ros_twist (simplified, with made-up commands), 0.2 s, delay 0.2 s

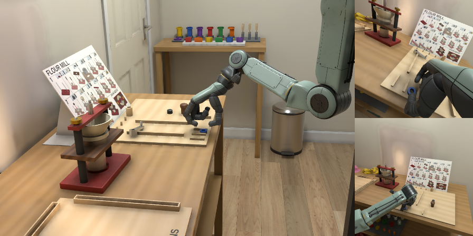R 464 149 31, -18 21 -96, 77 64 0, 21, tips 23 28 128, 23 84 130, 8 52 90, -13 48 79. Base. Camera -524 1048 582, 73 -58 -36, -63 -77 -3

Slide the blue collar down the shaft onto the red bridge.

twist: {linear: {x: 0.000, y: 0.000, z: -0.059}, angular: {x: 0.00, y: 0.00, z: 0.00}}
gripper: {position: 0.021}
thumb: {thumb_x: 0.000, thumb_y: 0.000, thumb_z: 0.000}
index: {index_x: 0.000, index_y: 0.000, index_z: 0.000}
middle: {middle_x: 0.000, middle_y: 0.000, middle_z: 0.000}
ring: {ring_x: 0.000, ring_y: 0.000, ring_z: 0.000}
cmd_vel: {linear: {x: 0.000, y: 0.000}, angular: {z: 0.00}}
